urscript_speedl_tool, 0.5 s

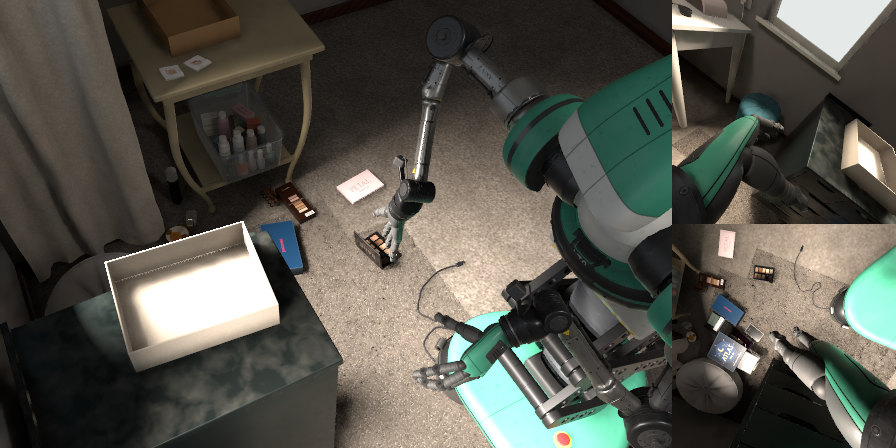R 94 1339 1046, -84 54 -6, 51 82 25, 47, tips 69 88 87, 34 144 96, 6 155 100, -23 148 93, -49 122 84. L 198 1115 612, -78 48 41, 36 -19 91, 96, tips 15 12 123, 21 -106 124, 4 -106 125, -13 -107 122, -28 -104 102. Camera 1641, 2 78 62, 100 -2 0

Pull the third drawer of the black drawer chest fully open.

speedl(in_tool([-0.011, 0.048, 0.012, 0.14, 0.17, 0.68]), a=5) # right
rq_move(129) # right
set_thumb([0.000, 0.000, 0.000]) # right
set_index([0.000, 0.000, 0.000]) # right
set_middle([0.000, 0.000, 0.000]) # right
set_ring([0.000, 0.000, 0.000]) # right
set_little([0.000, 0.000, 0.000]) # right
speedl(in_tool([0.000, 0.000, 0.000, 0.00, 0.00, 0.00]), a=5) # left
rq_move(0) # left
set_thumb([0.000, 0.000, 0.000]) # left
set_index([0.000, 0.000, 0.000]) # left
set_middle([0.000, 0.000, 0.000]) # left
set_ring([0.000, 0.000, 0.000]) # left
set_little([0.000, 0.000, 0.000]) # left
